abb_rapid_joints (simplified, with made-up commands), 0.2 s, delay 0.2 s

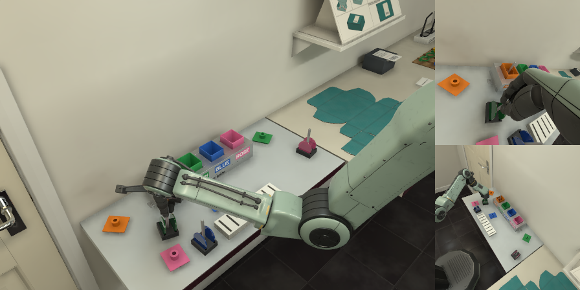R joints -32 20 85 -34 -93 77, 623 212 96, 5 9 -99, 66 -75 -3, 0, tips 20 47 148, 30 66 150, 8 63 150, -13 50 74. Torso joints 775. Base. Camera 34 570 843, 57 -54 -62, -71 -70 -4
MoveAbsJ [-31.9,20.2,85.4,-33.9,-93.4,77.1], v10, fine, tool0;
g_MoveTo 0.0;
Set_thumb [20.1,46.8,148.3];
Set_index [30.5,65.7,149.6];
Set_middle [8.4,63.2,149.6];
Set_ring [-13.4,49.7,74.1];
Set_torso [775.3];
Set_base [0.0,0.0,0.0];

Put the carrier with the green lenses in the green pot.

MoveAbsJ [-31.1,19.3,88.7,-32.3,-94.0,76.3], v80, fine, tool0;
Set_thumb [20.1,49.8,147.4];
Set_index [29.9,63.2,148.7];
Set_middle [8.3,61.8,149.0];
Set_ring [-13.4,49.7,74.0];
